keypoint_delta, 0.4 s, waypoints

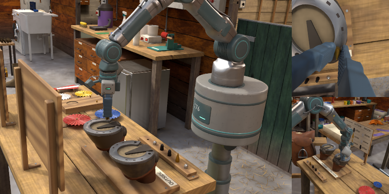R -122 484 1139, 0 100 2, -13 -2 99, 11. Base. Camera 622, 2 34 94, 100 -5 0

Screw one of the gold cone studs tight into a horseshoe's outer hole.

R505500498479500510520501490 B500500500
